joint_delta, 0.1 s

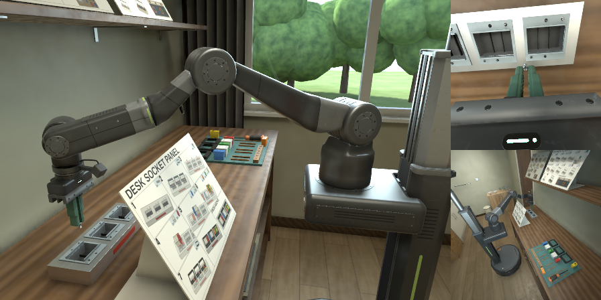R joints -30 76 28 0 75 29, 736 317 106, 0 0 -100, -1 100 0, 8. Torso joints 520. Base. Camera 213 969 541, 20 -93 -32, -98 -21 0

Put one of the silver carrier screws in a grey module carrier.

R479543427500530526498
